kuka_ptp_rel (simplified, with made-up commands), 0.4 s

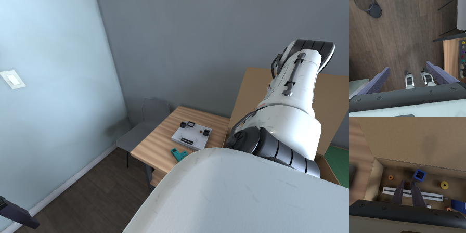R joints 23 117 -110 98 5 -7 -16, 2 -740 25, 0 -41 -91, -100 -2 0, 24. L joints 85 25 -79 92 -94 99 -115, 479 95 192, 0 0 -100, 0 -100 0, 128. Torso joints 404. Base. Head -60 34. Camera 114 -77 591, 41 -72 -57, -87 -50 0

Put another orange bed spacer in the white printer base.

R: PTP_REL {A1 -0.31, A2 0.58, A3 0.27, A4 0.54, A5 -0.01, A6 0.04, A7 -0.05}
R: GRIP(7.0)
